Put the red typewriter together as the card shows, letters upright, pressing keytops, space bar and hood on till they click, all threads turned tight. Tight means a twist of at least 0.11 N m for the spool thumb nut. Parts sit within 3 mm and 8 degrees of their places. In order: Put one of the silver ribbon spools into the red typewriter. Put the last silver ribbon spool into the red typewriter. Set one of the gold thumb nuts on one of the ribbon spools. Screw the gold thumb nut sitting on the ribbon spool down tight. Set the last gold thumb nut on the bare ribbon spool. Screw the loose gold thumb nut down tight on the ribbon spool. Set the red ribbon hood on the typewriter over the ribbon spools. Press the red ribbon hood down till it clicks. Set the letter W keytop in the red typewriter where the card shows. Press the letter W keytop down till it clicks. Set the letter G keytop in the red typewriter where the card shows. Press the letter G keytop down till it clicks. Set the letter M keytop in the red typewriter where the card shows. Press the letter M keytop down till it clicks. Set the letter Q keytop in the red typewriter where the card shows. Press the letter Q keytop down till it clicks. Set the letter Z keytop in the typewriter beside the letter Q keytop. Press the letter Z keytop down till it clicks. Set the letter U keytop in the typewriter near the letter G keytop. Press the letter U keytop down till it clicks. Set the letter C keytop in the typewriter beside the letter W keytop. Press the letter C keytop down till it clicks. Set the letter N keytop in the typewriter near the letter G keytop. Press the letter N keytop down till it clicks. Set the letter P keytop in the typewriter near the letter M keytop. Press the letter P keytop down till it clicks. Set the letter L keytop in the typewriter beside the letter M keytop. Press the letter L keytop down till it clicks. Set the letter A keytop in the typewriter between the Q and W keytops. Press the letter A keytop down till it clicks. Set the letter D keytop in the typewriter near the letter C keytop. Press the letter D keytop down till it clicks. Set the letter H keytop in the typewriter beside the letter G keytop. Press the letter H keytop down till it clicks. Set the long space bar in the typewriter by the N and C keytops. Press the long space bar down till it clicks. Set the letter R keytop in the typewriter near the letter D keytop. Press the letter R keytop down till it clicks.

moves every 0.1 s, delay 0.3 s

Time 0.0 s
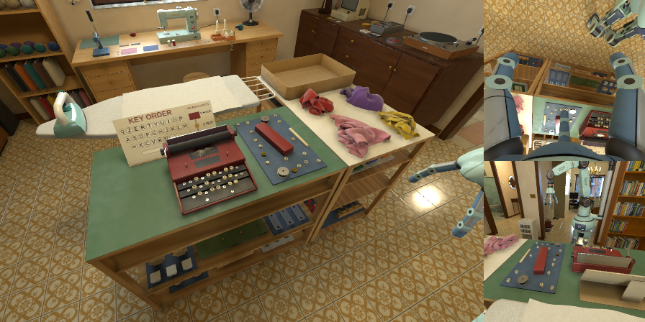C546 R620605320500600501401500488142t500418647i571541647m429541647e564512261 E494546

hold
B502499501
B506495504
B511489508
B517483513
B522479517
B527475520
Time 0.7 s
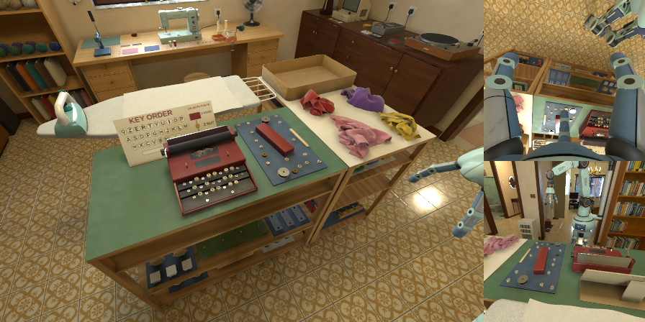C546 R620605320500600501401500488142t500418647i571541647m429541647e565512261 E494546

B531472522
B534469525
B536467527
B538465528
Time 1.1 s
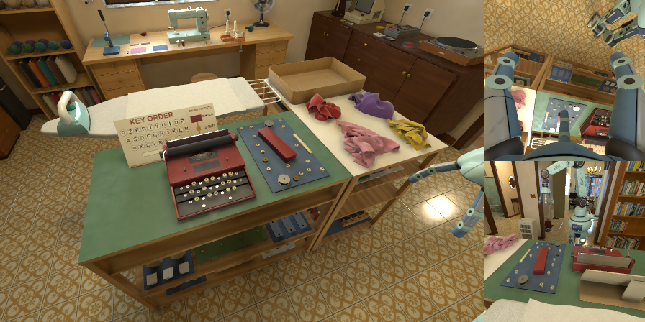C546 R620605320500600501401500488142t500418647i571541647m429541647e564512261 E494546

B538465528
B537466527
B537467527
B535468526
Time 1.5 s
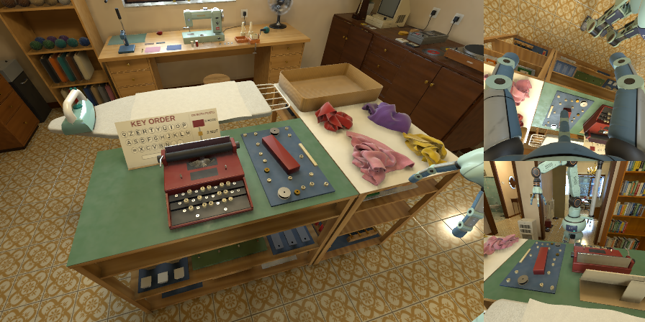C546 R620605320500600500401500488142t500418647i571541647m429541647e564512261 E494546

B532471523
B529473521
B524478518
B519482515
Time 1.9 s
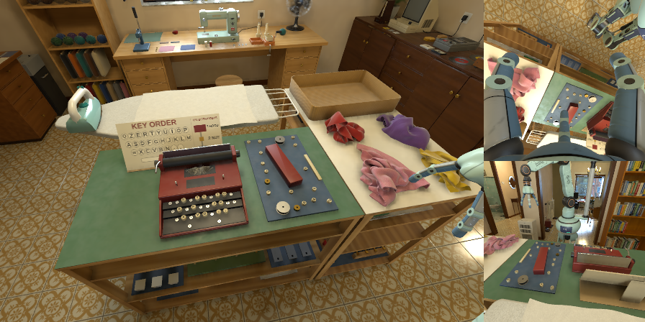C546 R620605320500600500401500488142t500418647i571541647m429541647e564512261 E494546

B513487510
B508492506
hold
hold
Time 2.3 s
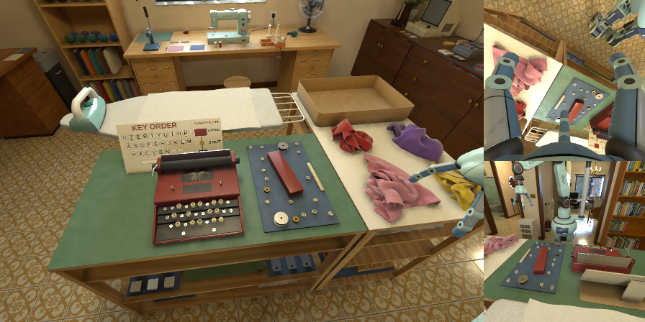C546 R620605320500600500401500488142t500418647i571541647m429541647e564512260 E494546

hold
hold
hold
hold
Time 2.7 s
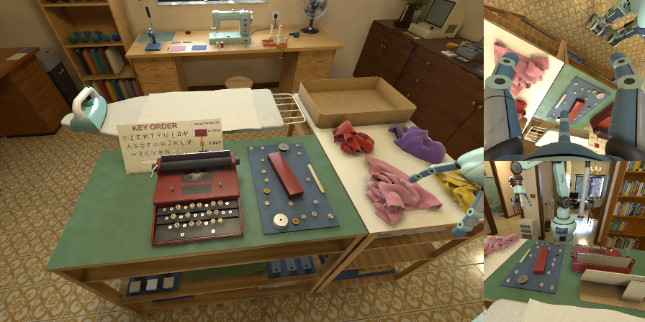C546 R620605320500600501401500488142t500418647i571541647m429541647e564512261 E494546

hold
hold
E498508
E495525
E492540
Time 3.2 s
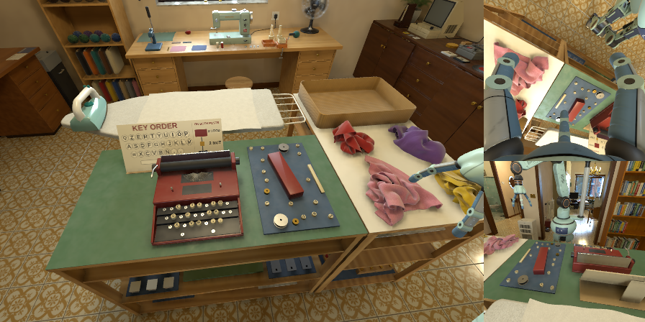C546 R620605320500600501401500488142t500418647i571541647m429541647e564512261 E494546

E493540
hold
hold
hold
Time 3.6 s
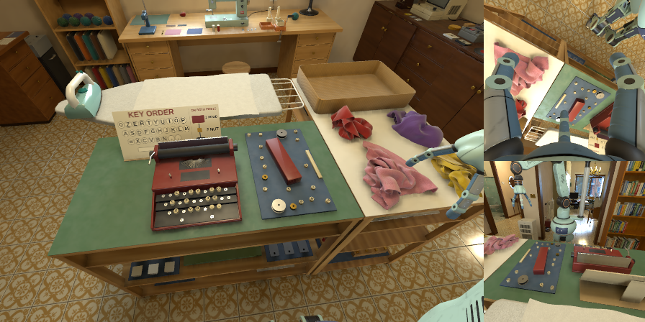C553 R618603324500600501401500486142t500418647i571541647m429541647e563509264 E493552

hold
hold
hold
hold
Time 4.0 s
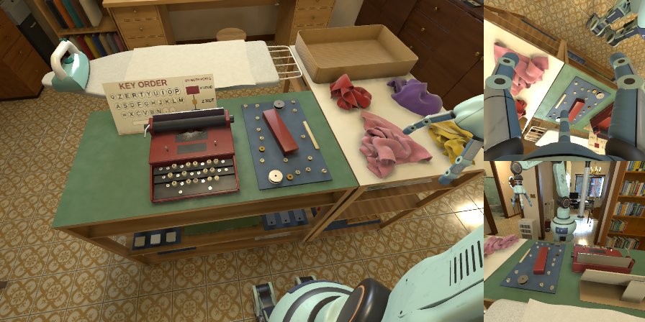C556 R617601326500600501401500485142t500418647i571541647m429541647e563508265 E492556

B503500500
B515500500
B531500500
B542500500
B544500500
B535500500
B519500500
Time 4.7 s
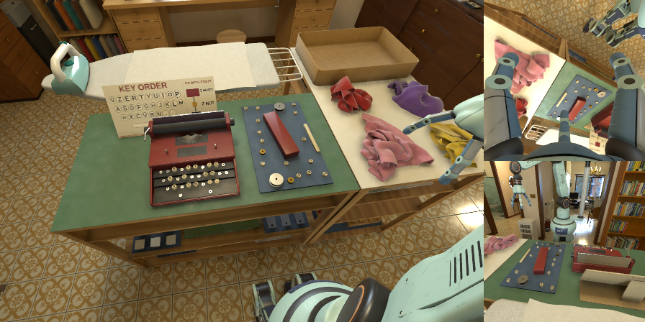C556 R617601326500600501401500485142t500418647i571541647m429541647e562508269 E492556

hold
hold
B495500500
B490500500
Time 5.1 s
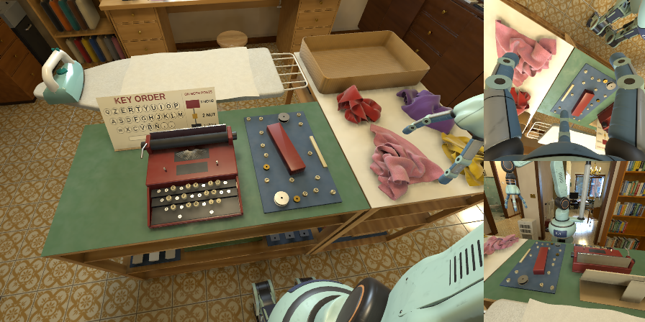C557 R617602326500600500401500485142t500418647i571541647m429541647e563508264 E492556

hold
hold
hold
hold
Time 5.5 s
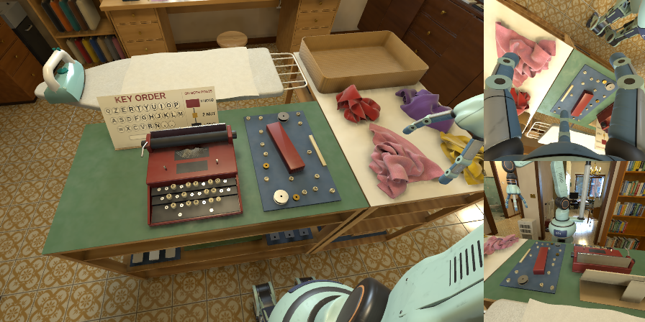C557 R617602326500600500401500485142t500418647i571541647m429541647e563508265 E492556

hold
hold
hold
hold
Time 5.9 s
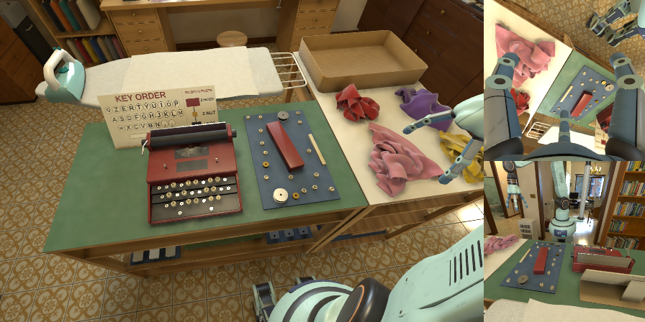C556 R617601326500600500401500485142t500418647i571541647m429541647e563508265 E492556

hold
hold
hold
hold
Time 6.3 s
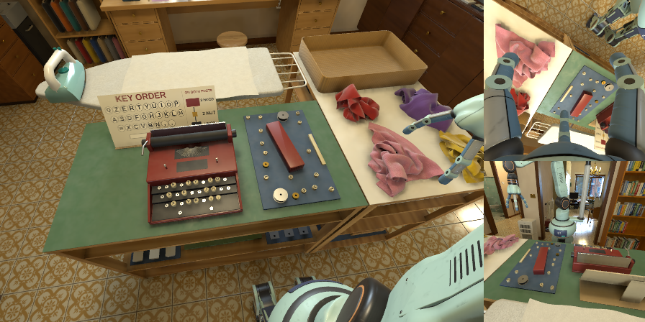C556 R617601326500600501401500485142t500418647i571541647m429541647e563508265 E492556

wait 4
B498500500
B495500500
B494500500
B496500500
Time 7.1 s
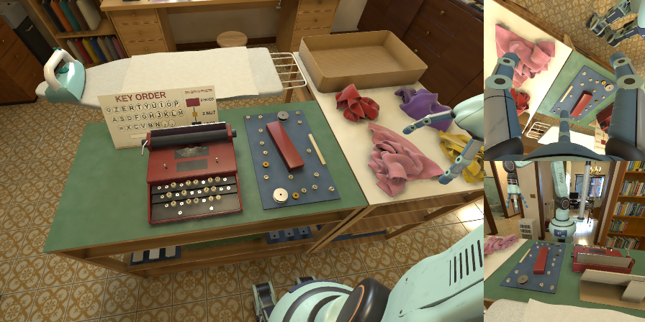C556 R617601326500600501401500485142t500418647i571541647m429541647e563508265 E492556

B502500500
hold
hold
hold
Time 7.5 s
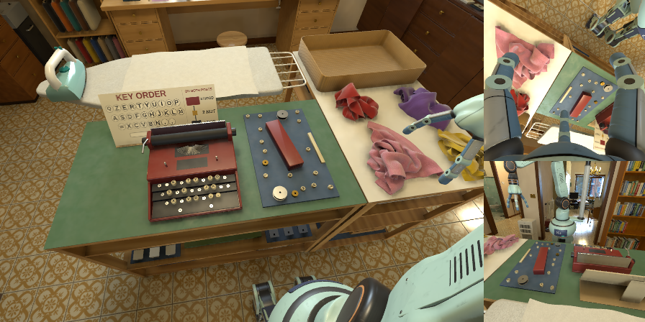C556 R617601326500600501401500485142t500418647i571541647m429541647e563508266 E492556

hold
hold
hold
hold
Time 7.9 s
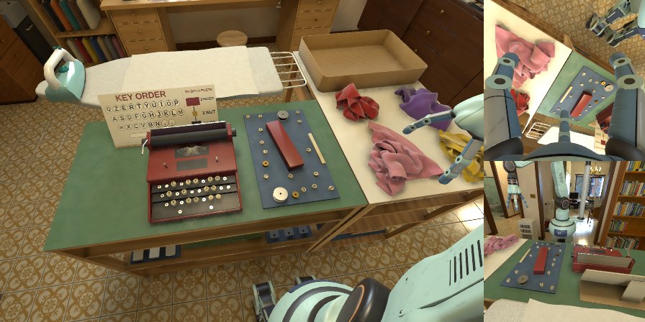C556 R617601326500600501401500485142t500418647i571541647m429541647e563508266 E492556

hold
R498496500t500511500i491495500m509495500
R494492500t500512500i490494500m510494500
R482492501500497500500t500511499i491495499m509495499
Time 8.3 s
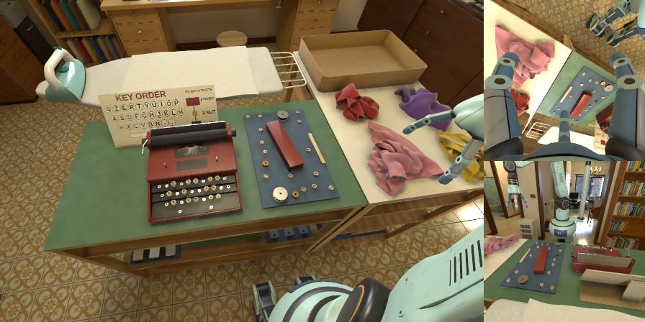C556 R617601326500600501401500485142t500418647i571541647m429541647e563508265 E492556

R468495502500493500500t500507499i491495499m509495499
R454498503500490500500t500506500i490495500m510495500
R445500503500488500500t500505500i489494500m511494500
R440500503500486500500t500506500i489494500m511494500
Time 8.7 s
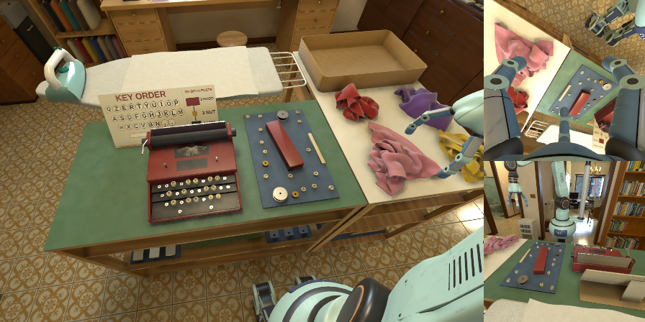C556 R611599326500600500402500482122t500431647i560534647m440534647e558507262 E492556

R439500503500486501500t500507500i490494500m510494500
R438501503500486501500t500508500i490494500m510494500
R438503504500486501500t500508500i490494500m510494500
R439508504500486501500t500509500i490494500m510494500
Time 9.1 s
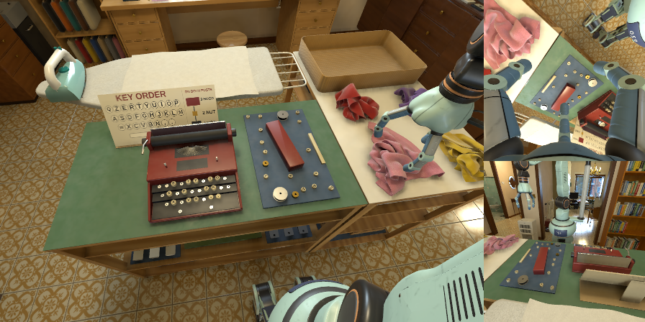C556 R587598327501600501407501463097t500439646i547527647m453527647e552505253 E492556

R441515504500486501500t500509500i496497500m504497500
R446526503500487502500t500511500i496497500m504497500
R451536503500487502500t500512500i497498500m503498500
R459545502499486501500t500504499i492496498m508496498
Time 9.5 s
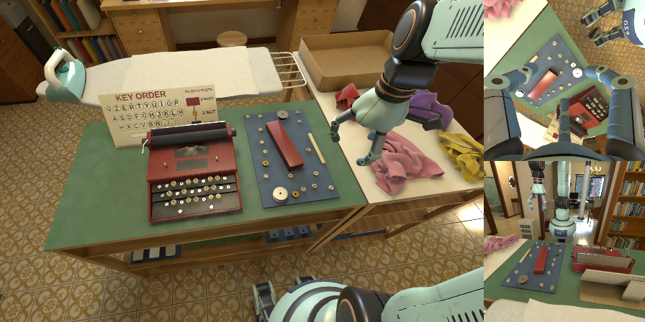C556 R560601328501600501417501445072t500449647i535521647m465521647e551504249 E492556

R466552502500486501500t500517496i475486491m525486491
R474557502500486501500t500505499i494497499m506497499
R481559501500486501500t500500501i507504502m493504502
R488559500500487501500
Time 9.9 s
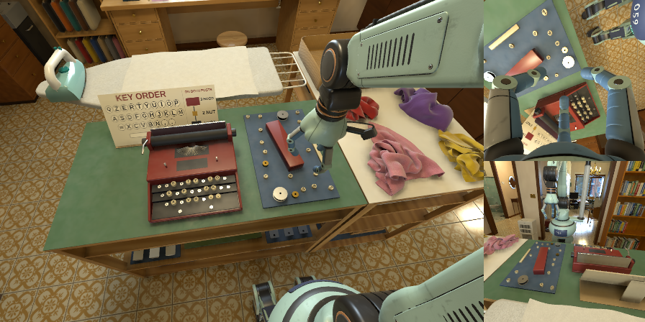C556 R540618329501600500430501429056t500460646i529517646m471517646e549506261 E492556

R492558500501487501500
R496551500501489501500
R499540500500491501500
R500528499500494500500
